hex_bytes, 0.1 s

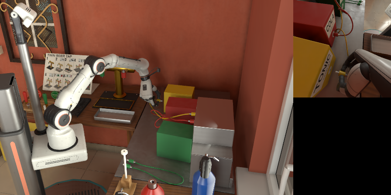R 67 1029 1840, 54 78 32, -29 53 -80, 4, tips 23 48 155, 27 81 157, 9 64 89, -15 62 79, -32 60 72. Base. Camera 1072, -1 48 88, 100 2 0

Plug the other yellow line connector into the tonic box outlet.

83D8008277F481E83CFFF800800800800800800800800800800800800800800800800800800
